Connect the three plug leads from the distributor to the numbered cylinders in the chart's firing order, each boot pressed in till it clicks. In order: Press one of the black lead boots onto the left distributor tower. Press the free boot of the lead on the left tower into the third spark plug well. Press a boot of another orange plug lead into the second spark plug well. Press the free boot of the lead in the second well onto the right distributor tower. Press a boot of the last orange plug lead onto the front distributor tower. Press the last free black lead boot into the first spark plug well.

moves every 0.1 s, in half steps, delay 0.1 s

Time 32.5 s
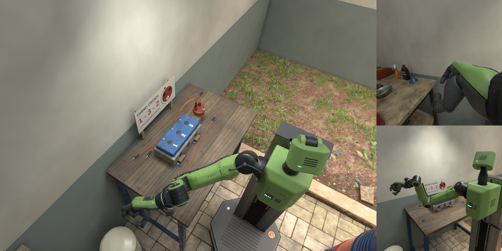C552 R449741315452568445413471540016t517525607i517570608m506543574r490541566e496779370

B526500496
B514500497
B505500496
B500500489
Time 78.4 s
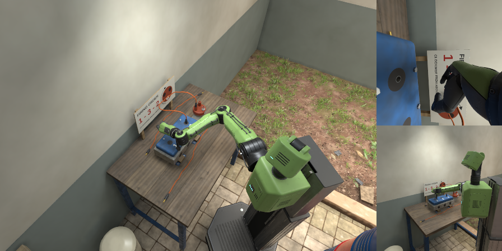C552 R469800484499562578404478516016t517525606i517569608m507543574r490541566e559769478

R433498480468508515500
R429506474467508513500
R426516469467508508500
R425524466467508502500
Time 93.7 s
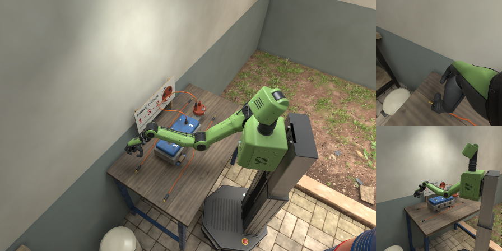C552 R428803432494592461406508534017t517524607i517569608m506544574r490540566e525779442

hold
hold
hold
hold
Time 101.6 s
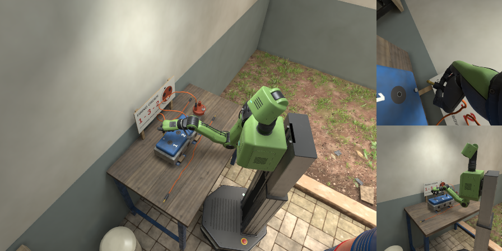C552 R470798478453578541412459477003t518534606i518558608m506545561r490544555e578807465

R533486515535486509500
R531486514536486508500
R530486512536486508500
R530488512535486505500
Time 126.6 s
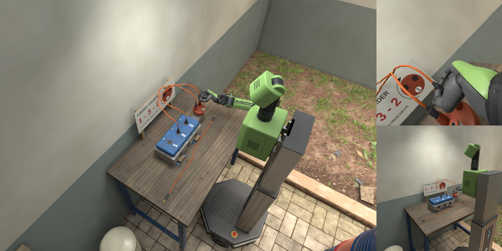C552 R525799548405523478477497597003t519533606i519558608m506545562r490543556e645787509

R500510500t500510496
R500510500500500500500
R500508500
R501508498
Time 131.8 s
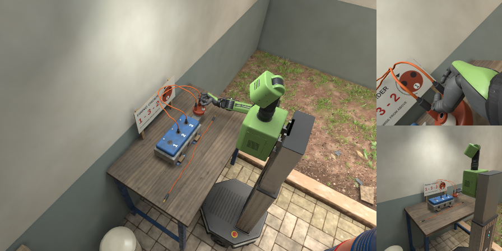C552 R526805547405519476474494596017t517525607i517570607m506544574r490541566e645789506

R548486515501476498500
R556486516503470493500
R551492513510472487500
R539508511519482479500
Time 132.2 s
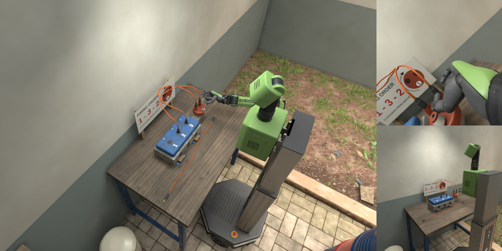C552 R537803549411523460457494590017t517525607i517570607m506544574r490541566e654773518

R528520507525492475500i500499500
R519524501527498474500
R514526501529500475500
R513528501531502476500
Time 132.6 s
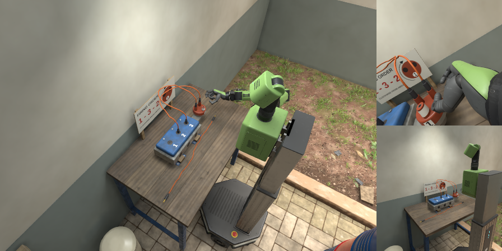C552 R543808550420545461451486586016t517525607i517569607m506544574r490541566e657764523

R512528498531504476500
R510528495529504475500
R512526496529504475500
R512524496529504475500
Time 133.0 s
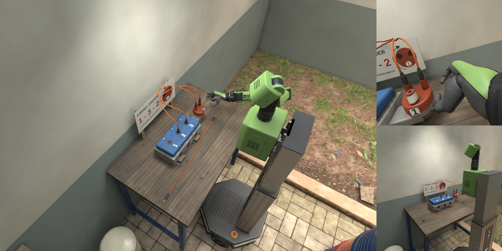C552 R545815550429566475449477583016t517525607i517569607m506544574r490541566e658764522

R511522494529504475500
R513520490528504472500
R515518489526504472500
R517518490526504472500
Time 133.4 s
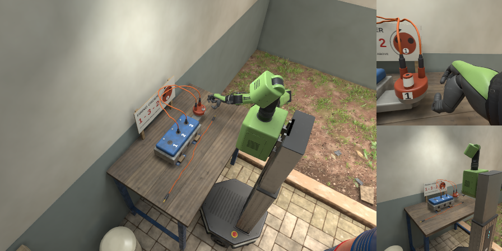C552 R549820550443582493446470579016t517525607i517569607m506544574r490541566e658768519

R518516488524502471500
R518514486523500468500
R519512484523500468500
R518510481521498468500
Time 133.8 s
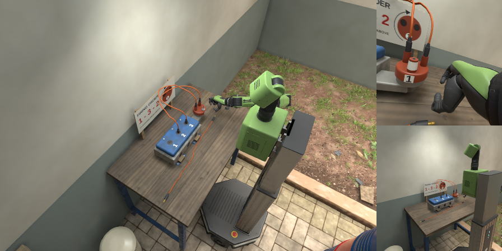C552 R553824548463592509441469574016t517525607i517569607m506544574r490541566e658774513

R518510481520496467500
R519510479518494466500
R515508478516490465500
R510506476515486467500
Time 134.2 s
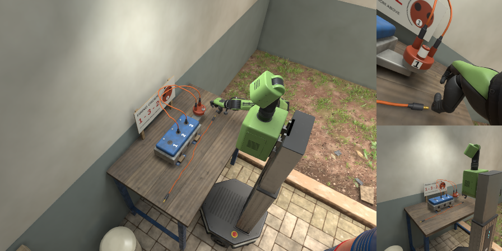C552 R558826544486597521431475568016t517525607i517569607m506544574r490541566e655782507

R504508474514484469500
R496510473512480470500
R486520475510476474500
R478534479509474478500
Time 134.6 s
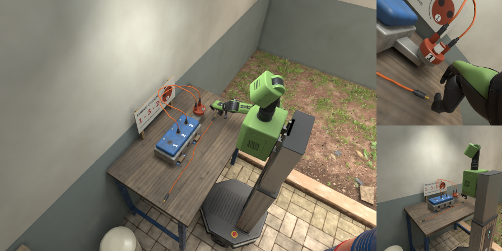C552 R558828539504595530419485556016t517525607i517569607m506544574r490541566e648792498

R481548488506478485500
R490554498500488496500
R499544504
R501522503
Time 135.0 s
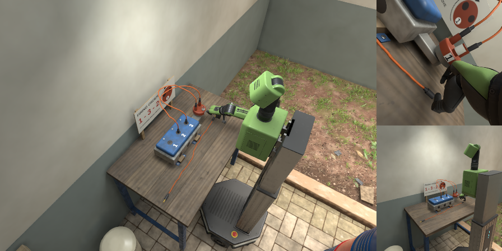C552 R556837538508594533411491546016t517525607i517569607m506544574r490541566e644797491

R502506501
hold
hold
R499516502
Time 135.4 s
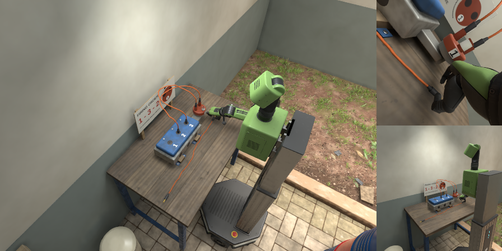C552 R556839538508594533411491546016t517525607i517569607m506544574r490541566e645797491

R500530504497502501500
R500534504
R500526504499500502500
R501520503
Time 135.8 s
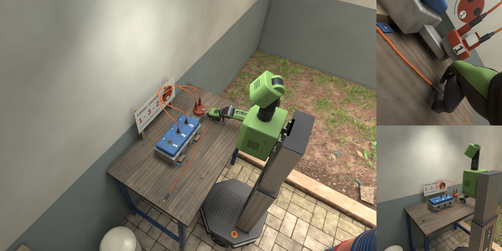C552 R556845539507595531412491546016t517525607i517569607m506544574r490541566e644798489

R502512501
hold
R499506502
Rt502503501i501496500
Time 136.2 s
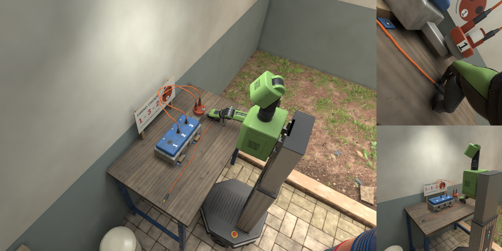C552 R556846539507595531412491546016t516525605i517569607m506544574r490541566e644798489

Rt502504501i501495500
Ri500495500
Ri500495500
Rt502503501i500495500
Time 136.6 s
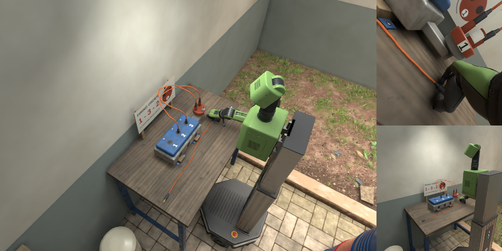C552 R556846539507595531412491546011t515528605i518564608m506544574r490541566e644798489

Ri501495500
Rt502503501i501495500
Rt502504501i501495500
Rt502500501i500499500
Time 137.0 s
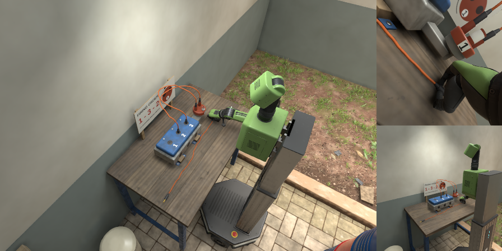C552 R556846539507595531412491546005t516530606i519558608m506544574r490541566e643798489

Rt502508497i501492495m500500499r500500499
R502506505t503517491i503484489m500500497r500500497
Rt504523487i505479484
Rt504521488i505479485m500500497r500500497
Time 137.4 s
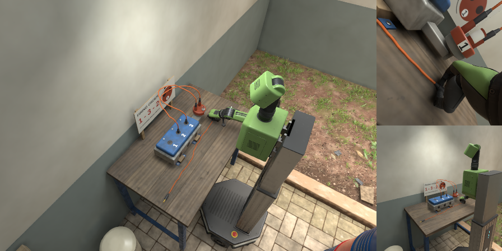C552 R556847539506595531412491546002t516533605i519558607m506544572r490541564e644798489

Rt504522488i505477485m500500497r500500497
Rm500500497
Rm500500497r500500497
hold
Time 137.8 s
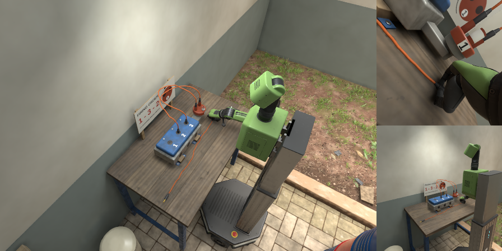C552 R556846539506595531412491546001t516534605i518558608m506544568r490541561e644798489

R501500503i505477484m500500497r500501497
R502476501503498497500
R504448495505496498500t504521487i506477483m500500497r500501498
R513428479503498508500t503518490i504480486r500501498
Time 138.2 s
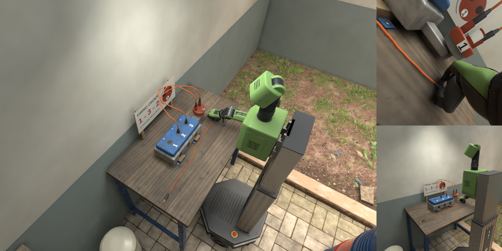C552 R556843539507594533411491545001t516534606i519558608m506544565r490542557e645797491

R523424464496502520500t503514492i504483489m500500497r500501498
R519432458489504528500t502510495i503487492m500501498
R505444459484504530500t502512493i503484490r500501499
R492456465479504531500t502515492i504482488m500501500
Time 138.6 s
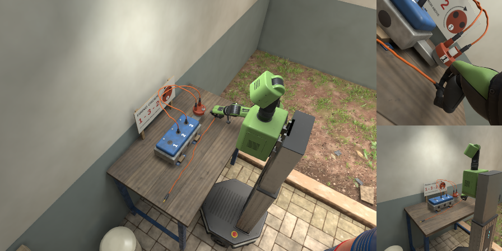C552 R559828532493595529414480547002t517534606i518558608m507545562r490543555e658786498

R486460469479502532500t501511494i503485491
R482462474478500530500t501509495i502487492
R479462477476500529500
R475464482474502528500r500500501
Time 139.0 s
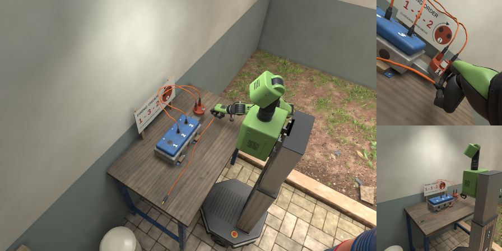C552 R555820525472595514420469552002t516534606i521558609m507545562r490543555e663776505

R474466485475500527500
R473466487473500526500
R474466490471500525500
R474468494472500523500t503508496m500500501
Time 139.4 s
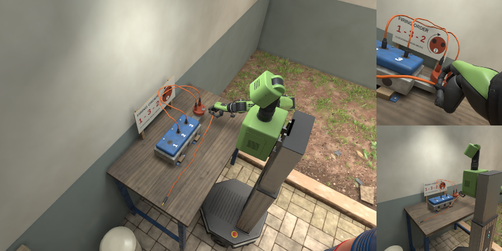C552 R549812521453588496427464559002t515534606i523558608m507545562r490543556e663770513

R473468498472500523500
R474468501470502522500
R475468503469500520500t504509495
R477468504467500519500
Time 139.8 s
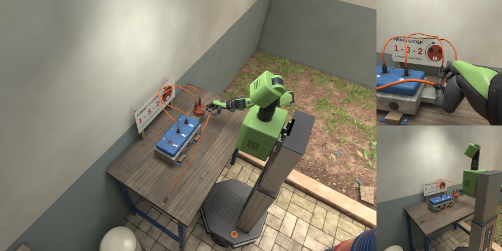C552 R543805520440577479433466567002t515534606i523558608m506545563r490543556e661764519

R478468506467500519500
R479468509467500517500
R480468513466500515500
R483470517466502515500
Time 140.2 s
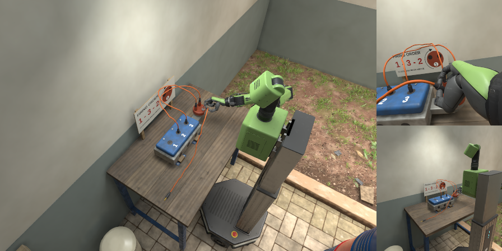C552 R538797521431561461437475573002t516534606i523558608m506545563r490543556e658760524

R484472519464502514500
R484474524464504514500
R487476527464506514500
R488482532467508513500t504509496
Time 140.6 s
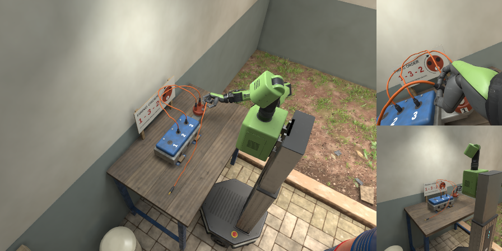C552 R534791525425542450440488579002t516534606i523558608m506545563r490543556e656759526

R490490537469512514500
R492506538473518513500
R495524530481524510500
R499536514490524505500
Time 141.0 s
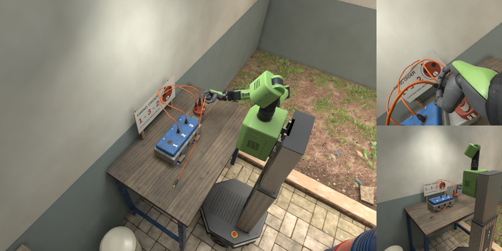C552 R532789533416524451449501586002t517534606i523558608m506545563r490543556e655767522

R499540502497520501500t505509495
R499526497501512498500
R499510497t505511494i499486491
Rt503513493i499484489
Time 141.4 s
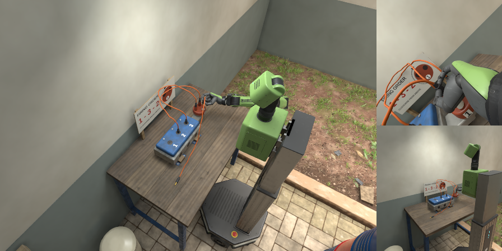C552 R532796534411522461460503592003t518534606i522558608m506545563r490543556e655776514

Rt503510495i500487492
Rt501510495i502489494
Ri502488493
hold
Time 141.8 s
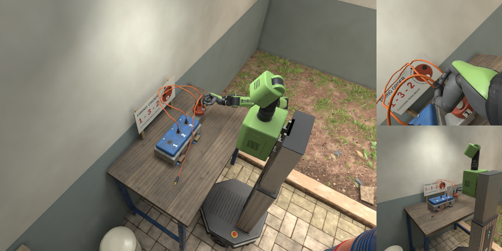C552 R532796534411522461460502592003t520533606i518558608m506545563r490543556e655776514

R500500500
Ri499487492
hold
hold
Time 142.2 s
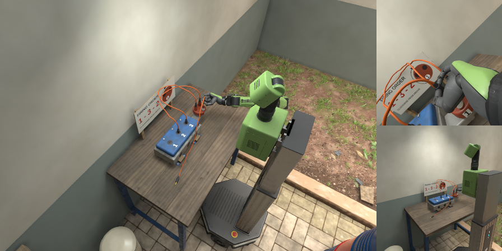C552 R532796534411522460460503592003t519533606i518558608m506545563r490543556e655776514

Ri503488494
hold
hold
Ri497487491
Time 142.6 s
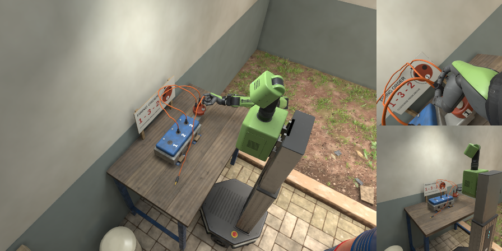C552 R532796534411522460460503592002t518533606i526557609m506545563r490543556e655776514

hold
hold
Ri502489494
hold
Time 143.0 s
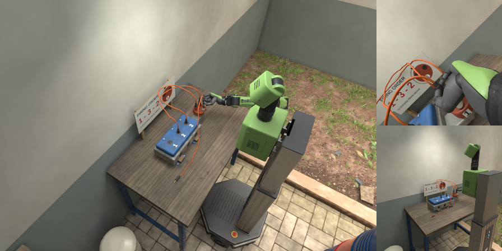C552 R532796534411522460460503592003t519533606i518558608m506545563r490543556e655776514

hold
hold
hold
hold
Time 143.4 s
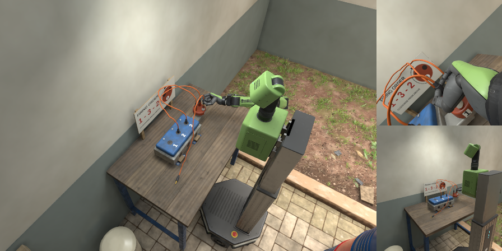C552 R532796534411522460460503592003t519533606i518558608m506545563r490543556e655776514

hold
Rt500510495i502488493
hold
hold
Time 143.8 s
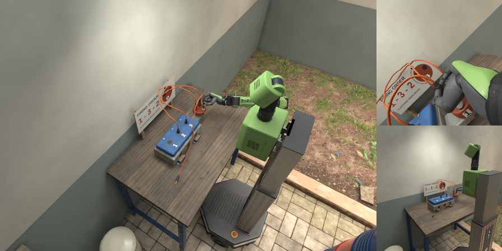C552 R532796534411522460460503592003t519533606i518558608m506545563r490543556e655776514

Rt500508495i502489494
Ri502490494
Rt500508496
Rt501507496
